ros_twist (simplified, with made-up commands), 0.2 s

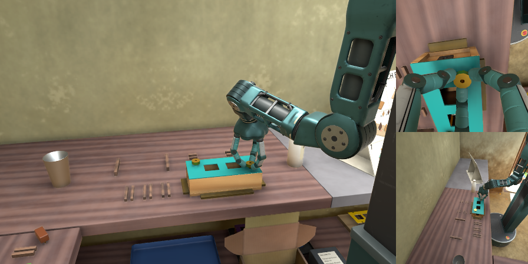R 386 66 82, 2 -2 -100, -69 72 -3, 21, tips 0 -18 152, 17 10 152, -15 9 152. Base. Camera -357 434 534, 89 -25 -39, -28 -96 -3

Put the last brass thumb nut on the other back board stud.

twist: {linear: {x: 0.000, y: -0.005, z: -0.001}, angular: {x: 0.02, y: 0.01, z: -1.73}}
gripper: {position: 0.006}
thumb: {thumb_x: 0.000, thumb_y: 0.000, thumb_z: 0.000}
index: {index_x: 0.000, index_y: 0.000, index_z: 0.000}
middle: {middle_x: 0.000, middle_y: 0.000, middle_z: 0.000}
cmd_vel: {linear: {x: 0.000, y: 0.000}, angular: {z: 0.00}}
